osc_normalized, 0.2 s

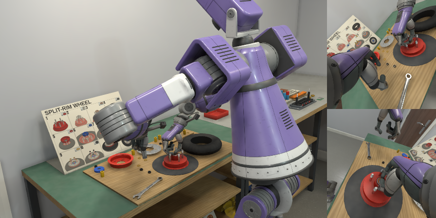R 360 13 54, -22 8 -97, 31 95 1, 0, tips 17 39 107, 18 58 108, 6 44 75, -10 41 67. L 357 195 121, 0 0 -100, -86 51 0, 19, tips 17 -23 107, 17 -70 108, 6 -44 75, -10 -41 66. Base. Camera -591 967 709, 69 -65 -31, -70 -71 -5

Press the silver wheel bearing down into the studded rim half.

[0.002, 0.002, 0.171, 0.000, 0.000, 0.000, 0.88, -0.002, -0.012, 0.004, 0.000, 0.000, 0.000, 0.000, 0.000, 0.000, 0.000, 0.000, 0.000, 0.000, 0.000, 0.000, 0.000, 0.000, 0.000, 0.60, 0.000, 0.000, 0.000, 0.000, 0.000, 0.000, 0.000, 0.000, 0.000, 0.000, 0.000, 0.000, 0.000, 0.000, 0.000]
